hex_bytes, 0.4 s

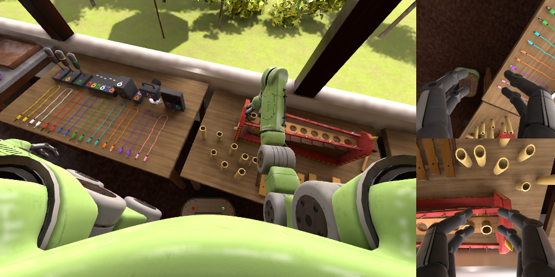R 250 652 454, 0 100 0, -95 0 32, 44, tips 18 -30 147, 18 30 147, -18 30 146, -18 -30 146. L -598 540 163, 0 100 0, -15 0 99, 64, tips 18 40 147, 18 -39 146, -18 -39 146, -18 40 146. Base. Head 0 63. Camera 926, 0 89 45, 100 0 0

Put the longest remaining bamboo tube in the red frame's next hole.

C4F948892800800800A588008008008008008008008008008008008008008008008008008007DD800800800800800800800800800800800800800800800800800
